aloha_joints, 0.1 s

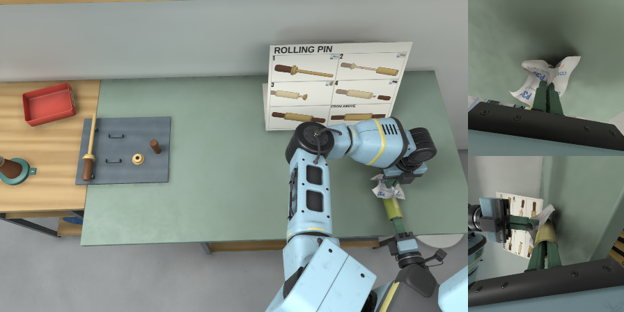R joints 29 12 -65 97 -39 -26 -51, 409 125 42, 71 68 -19, 11 -37 -92, 7. L joints 85 37 -88 86 88 -78 -89, 481 187 57, -14 -15 -98, 69 -73 1, 3. Torso joints 490. Base. Camera -76 362 1097, 29 23 -93, 63 -78 0
[1.492, 0.652, -1.542, 1.507, 1.529, -1.367, -1.551, 0.03, 0.508, 0.203, -1.143, 1.692, -0.686, -0.447, -0.889, 0.06, 0.490, 0.000, 0.000, 0.000]

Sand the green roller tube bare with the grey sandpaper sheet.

[1.484, 0.652, -1.545, 1.542, 1.507, -1.366, -1.513, 0.06, 0.496, 0.202, -1.129, 1.695, -0.684, -0.437, -0.870, 0.20, 0.490, 0.000, 0.000, 0.000]
